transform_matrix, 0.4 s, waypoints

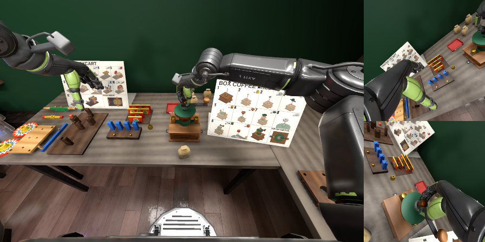R 543 -10 220, 0 -2 -100, 84 55 -1, 16, tips 17 31 124, 24 62 125, 6 63 125, -10 43 56, -22 42 51. L 431 298 328, 0 0 -100, -100 0 0, 96, tips 15 12 123, 21 -106 124, 4 -106 125, -13 -107 122, -28 -104 102. Base. Head 0 47. Camera 102 2 559, 69 0 -73, 0 -100 0
right matrix: -0.550 0.835 -0.005 0.543 0.835 0.549 -0.015 -0.010 -0.010 -0.012 -1.000 0.220; gripper: 0.016; thumb: 0.017 0.031 0.124; index: 0.024 0.062 0.125; middle: 0.006 0.063 0.125; ring: -0.010 0.043 0.056; little: -0.022 0.042 0.051
left matrix: 0.000 -1.000 -0.001 0.431 -1.000 0.000 -0.001 0.298 0.001 0.001 -1.000 0.328; gripper: 0.096; thumb: 0.015 0.012 0.123; index: 0.021 -0.106 0.124; middle: 0.004 -0.106 0.125; ring: -0.013 -0.107 0.122; little: -0.028 -0.104 0.102
base: 0.000 0.000 0.000
head: 0.004 0.813

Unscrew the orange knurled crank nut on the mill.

right matrix: -0.733 0.680 0.004 0.545 0.680 0.733 0.002 -0.011 -0.002 0.004 -1.000 0.219; gripper: 0.002; thumb: 0.014 0.045 0.120; index: 0.023 0.057 0.124; middle: 0.006 0.058 0.123; ring: -0.011 0.042 0.056; little: -0.022 0.041 0.051
left matrix: 0.001 -1.000 -0.003 0.431 -1.000 -0.001 0.002 0.299 -0.002 0.003 -1.000 0.327
head: -0.002 0.811
